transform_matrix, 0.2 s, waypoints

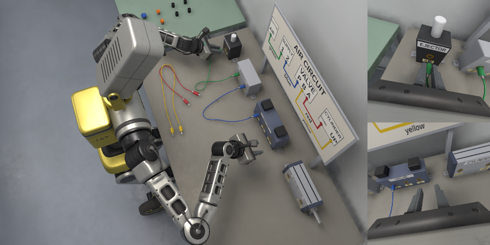R 479 -286 138, 77 -2 -64, -2 -100 0, 30. L 544 256 60, 81 -2 -59, -2 -100 0, 14. Base. Camera 102 -599 1364, 11 39 -91, 94 -35 -4
right matrix: 0.644 -0.020 0.765 0.479 -0.013 -1.000 -0.015 -0.286 0.765 0.000 -0.644 0.138; gripper: 0.030
left matrix: 0.585 -0.022 0.810 0.544 -0.012 -1.000 -0.018 0.256 0.811 0.001 -0.586 0.060; gripper: 0.014
base: 0.000 0.000 0.000

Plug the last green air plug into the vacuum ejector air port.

right matrix: 0.644 -0.020 0.765 0.480 -0.013 -1.000 -0.015 -0.286 0.765 0.000 -0.644 0.138
left matrix: 0.593 -0.022 0.805 0.548 -0.012 -1.000 -0.018 0.257 0.805 0.001 -0.593 0.060; gripper: 0.000
